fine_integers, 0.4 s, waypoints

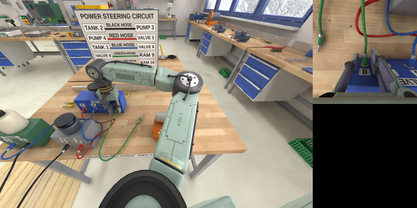R 693 92 58, 0 -1 -100, 24 97 -1, 33. Base. Head -16 44. Camera 235 -23 500, 69 -20 -69, -28 -96 0
69348,9238,5839,-3825,-31175,121,3268,0,0,0,-2806,7677

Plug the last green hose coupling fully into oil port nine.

68616,8871,8625,-3826,-31237,142,3266,-21,5,2,-2800,7678
